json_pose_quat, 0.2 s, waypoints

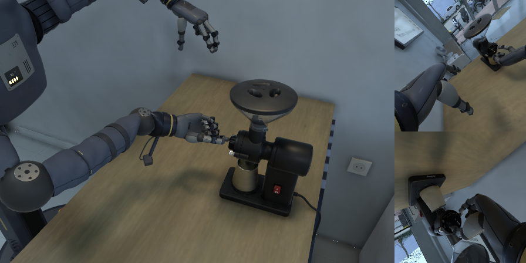R 694 -25 168, 98 -20 0, 17 85 -50, 26, tips 15 18 124, 15 75 125, 6 44 73, -10 40 65, -21 39 59. L 582 207 325, 18 -5 -98, -93 32 -19, 96, tips 15 11 123, 24 -104 125, 6 -104 126, -10 -40 66, -21 -39 60. Base. Camera 730 -697 717, -12 78 -61, 99 17 1
{"right": {"position": [0.694, -0.025, 0.168], "rotation": [0.663, -0.115, 0.696, -0.250], "gripper": 0.026, "thumb": [0.015, 0.018, 0.124], "index": [0.015, 0.075, 0.125], "middle": [0.006, 0.044, 0.073], "ring": [-0.010, 0.040, 0.065], "little": [-0.021, 0.039, 0.059]}, "left": {"position": [0.582, 0.207, 0.325], "rotation": [0.058, -0.578, 0.811, -0.073], "gripper": 0.096, "thumb": [0.015, 0.011, 0.123], "index": [0.024, -0.104, 0.125], "middle": [0.006, -0.104, 0.126], "ring": [-0.010, -0.040, 0.066], "little": [-0.021, -0.039, 0.060]}, "base": [0.000, 0.000, 0.000]}

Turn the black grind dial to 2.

{"right": {"position": [0.713, -0.029, 0.167], "rotation": [0.663, -0.116, 0.696, -0.249], "gripper": 0.030, "thumb": [0.015, 0.016, 0.124], "index": [0.015, 0.079, 0.125], "middle": [0.006, 0.044, 0.074], "ring": [-0.010, 0.040, 0.066]}, "left": {"thumb": [0.015, 0.011, 0.124]}}
